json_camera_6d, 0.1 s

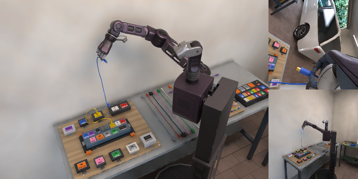R -184 -170 1401, -46 65 61, -19 60 -78, 0, tips 14 30 91, 16 44 92, 6 38 53, -8 36 47, -18 36 43. Base. Camera 1311, -6 -75 -65
{"arm": {"position": [-0.184, -0.170, 1.401], "rotation": [0.868, 0.472, 0.154, -0.187, 0.598, -0.779], "gripper": 0.000, "thumb": [0.014, 0.030, 0.091], "index": [0.016, 0.044, 0.092], "middle": [0.006, 0.038, 0.053], "ring": [-0.008, 0.036, 0.047], "little": [-0.018, 0.036, 0.043]}, "base": [0.000, 0.000, 0.000]}

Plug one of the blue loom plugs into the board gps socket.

{"arm": {"position": [-0.183, -0.171, 1.401], "rotation": [0.867, 0.473, 0.154, -0.187, 0.598, -0.779], "gripper": 0.000, "thumb": [0.015, 0.037, 0.088], "index": [0.017, 0.038, 0.089], "middle": [0.006, 0.038, 0.053], "ring": [-0.009, 0.036, 0.046], "little": [-0.018, 0.035, 0.043]}, "base": [0.021, 0.059, 0.065]}
